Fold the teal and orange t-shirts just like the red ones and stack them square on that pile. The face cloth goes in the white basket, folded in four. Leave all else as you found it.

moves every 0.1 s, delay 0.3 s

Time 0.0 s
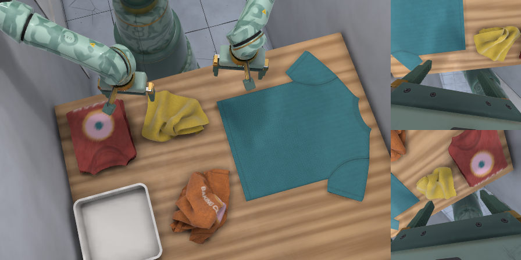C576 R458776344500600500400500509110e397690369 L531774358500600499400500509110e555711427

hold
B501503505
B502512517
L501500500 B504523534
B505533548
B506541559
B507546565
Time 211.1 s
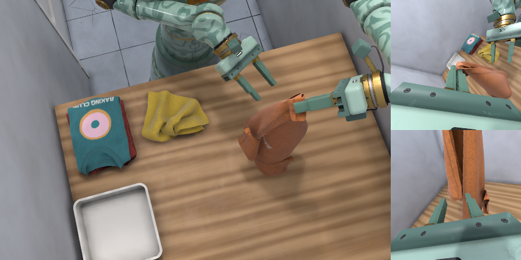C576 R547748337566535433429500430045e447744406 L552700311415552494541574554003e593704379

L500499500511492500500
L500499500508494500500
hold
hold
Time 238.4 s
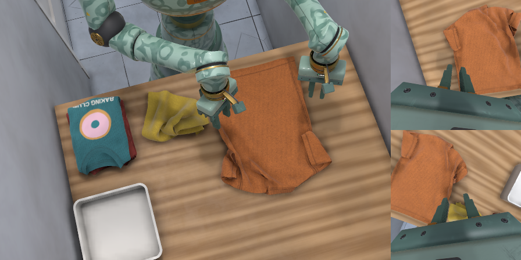C576 R521776326516594469437486423036e448738376 L586777342511595470403517518019e559744428

R505476477504516492500 L504483475500482506500
R504475477504516492500 L503482474500482506497
R504474477504516492500 L503482474501482506500
R503474477504515492500e514489488 L503482476500483506500
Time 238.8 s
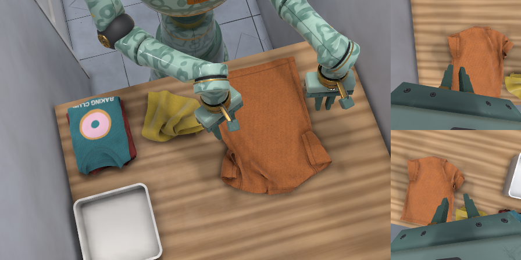C576 R522766316520594471421498439036e454736373 L587770332509596474401508493016e554740411

R503478481503513494500e511490489 L502486481500486505500
R502484487502509496500 L501490486500490504500
R501491494501505498500 L500494493500494502500
hold
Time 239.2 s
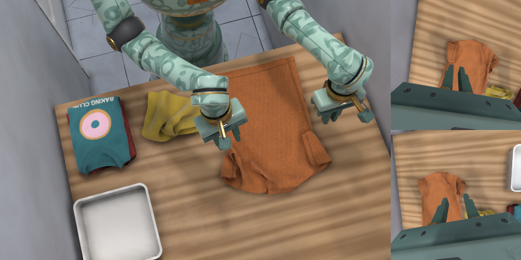C576 R524756306524593472410511458036e461732369 L588763321506597476405499468013e552733396

L500499501
hold
L500500500
R500503500 L500503500
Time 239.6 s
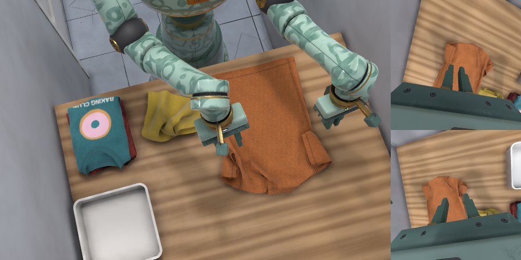C576 R524753303525593472408514465036e463730367 L588761319506597477408496461013e551730391

R500508500e499508500 L500508500e502509501
R500514501e500516500 L500514501e501516500
R500519501e500522500 L500519501e500521499
R500523500e499523500 L500523500e500523500
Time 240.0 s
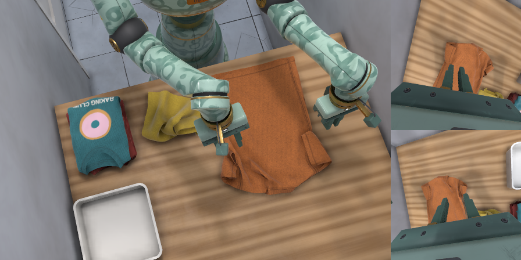C576 R524754303525593472408514464036e463730367 L588762318506597477408496461013e551730392

R500527500e498524500 L500527500e501524501
R500526500e499524500 L500526501e500524501
R500524500e500524500 L500524500e500523500
R500522500e500523500 L500522500e501523499
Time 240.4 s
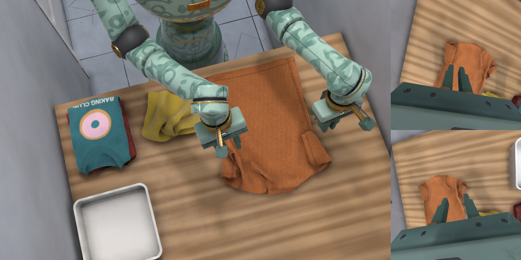C576 R524763303525593472408514464036e463738366 L589770318506597477408496461013e552738392

R500520501e500523500 L500521500e502523500
R500520501e500523500 L500520500e504523501
R500521501e501523500 L499520500e505524501
R500521500e501523500 L500520501e504524501
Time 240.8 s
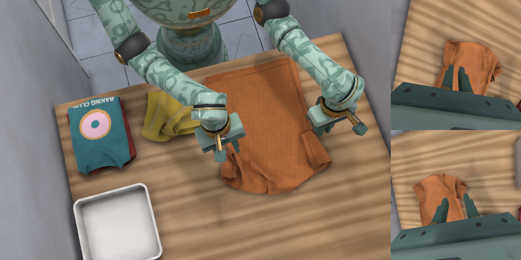C576 R524773303525593472408514464036e462748366 L589781319506597477408496461013e552748392

R500519500e501523499 L500520501e502523499
R500520500e501523499 L500521500e500523498
R500521500e501524499 L500521500e499523498
R500523500e500524500 L500522500e499523498
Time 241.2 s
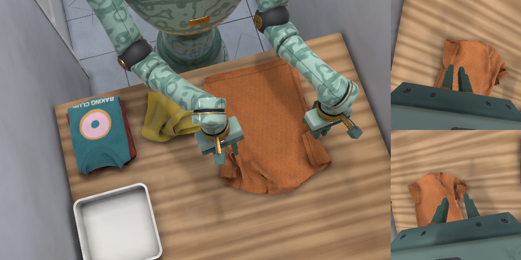C576 R524780303525593472408514464036e463757366 L589788319506597477408496462013e554758392

R500522501e501524500 L500521501e499523498
R500521501e501524500 L500521501e499523498
R500520500e501523499 L500520500e499523498
R500521500e501524499 L500521500e499523498
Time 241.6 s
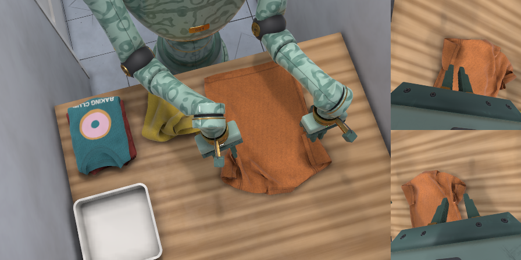C576 R524791303525593472408514464036e463767366 L589799318506597477408496462013e553768392

R500519500e502524499 L500519500e498523497
R500515500e504523499 L499515500e497522495
R500510500e504519499 L499510500e497517495
Le498508497
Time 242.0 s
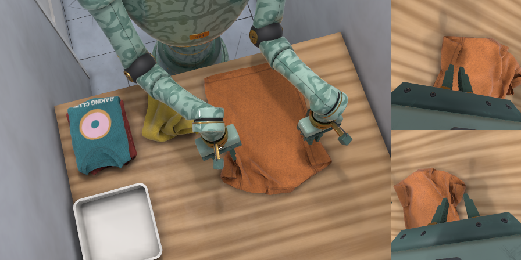C576 R524798303525593472408514464036e463777366 L589806319506597477408496462013e553777391

hold
R499499501
hold
hold
